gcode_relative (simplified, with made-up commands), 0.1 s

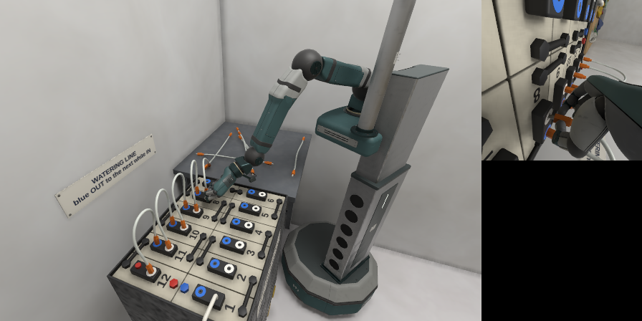R 207 689 898, 66 50 -56, -62 78 -3, 2, tips 13 33 109, 18 56 110, 6 46 62. Base. Camera -427 950 1479, 70 -47 -54, -56 -83 -1

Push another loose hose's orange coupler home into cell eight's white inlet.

G91 G1 X2.3 Y0.8 Z-0.4 A0.0 B0.0 C0.0 S0.0
